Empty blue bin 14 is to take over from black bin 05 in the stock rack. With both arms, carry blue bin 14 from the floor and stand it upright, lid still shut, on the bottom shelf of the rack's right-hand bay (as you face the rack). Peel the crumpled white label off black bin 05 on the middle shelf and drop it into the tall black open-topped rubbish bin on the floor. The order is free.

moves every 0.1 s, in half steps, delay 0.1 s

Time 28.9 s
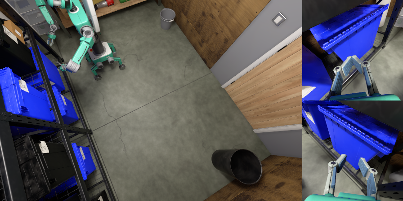C573 R181874554459550424412499547035e192779647 L228874463414550511513500599000e323785422

R502452501e499458497 L502452501e497458501
R502452501e499456497 L501452503e497456501
R500452500e499456497 L501452503e495456502
R500450500e499456497 L501450503e497454501
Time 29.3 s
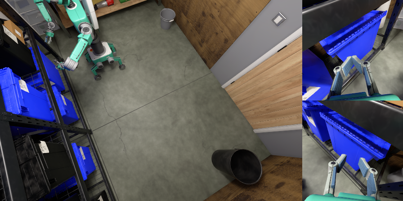C573 R181864554459550424412499547035e192769647 L228864463414550511513500599000e323775422

R502450501e500456500 L500450500e498456499
R501454503e500458500 L502452501e496458500
R501454503e499458497 L502454501e497458501
R502452501e499456497 L501452503e497456501
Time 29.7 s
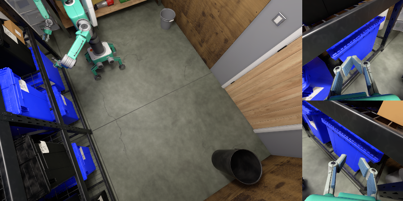C573 R181855554459550424412499547035e192760647 L228854463414550511513500599000e323765422

R502450501e499456497 L500450500e497456501
R502452501e499456497 L502450501e497456501
R500452500e499456497 L502452501e497456501
R500454500e499458497 L501454503e495458502
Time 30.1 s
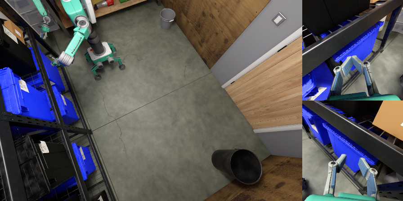C573 R181845554459550424412499547035e192750647 L228844463414550511513500599000e323755422

R502452501e499456497 L501452503e497456501
R501450503e500454500 L502450501e498456499
R501452503e500456500 L502452501e496458500
R502454501e499460497 L502454501e497460501
